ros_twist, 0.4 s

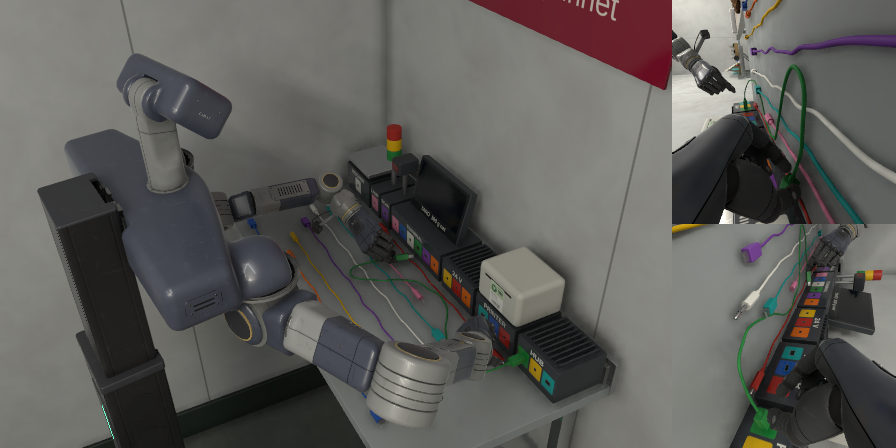R 514 -295 79, 69 -12 -71, 15 99 -2, 5, tips 15 32 124, 15 61 126, 6 43 75, -10 40 66, -21 39 59. L 589 147 19, 66 -40 -64, 50 87 -2, 5, tips 15 -32 124, 15 -61 125, 6 -44 74, -10 -40 66, -22 -39 59. Base. Camera -230 -988 1091, 41 71 -57, 85 -53 -5

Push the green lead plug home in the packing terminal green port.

right_twist: {linear: {x: 0.000, y: 0.000, z: 0.000}, angular: {x: 0.00, y: 0.00, z: 0.00}}
right_gripper: {position: 0.005}
right_thumb: {thumb_x: 0.000, thumb_y: 0.000, thumb_z: 0.000}
right_index: {index_x: 0.000, index_y: 0.000, index_z: 0.000}
right_middle: {middle_x: 0.000, middle_y: 0.000, middle_z: 0.000}
right_ring: {ring_x: 0.000, ring_y: 0.000, ring_z: 0.000}
right_little: {little_x: 0.000, little_y: 0.000, little_z: 0.000}
left_twist: {linear: {x: 0.002, y: 0.000, z: -0.008}, angular: {x: 0.00, y: 0.00, z: 0.00}}
left_gripper: {position: 0.006}
left_thumb: {thumb_x: 0.000, thumb_y: 0.000, thumb_z: 0.000}
left_index: {index_x: 0.000, index_y: 0.000, index_z: 0.000}
left_middle: {middle_x: 0.000, middle_y: 0.000, middle_z: 0.000}
left_ring: {ring_x: 0.000, ring_y: 0.000, ring_z: 0.000}
left_little: {little_x: 0.000, little_y: 0.000, little_z: 0.000}
cmd_vel: {linear: {x: 0.000, y: 0.000}, angular: {z: 0.000}}
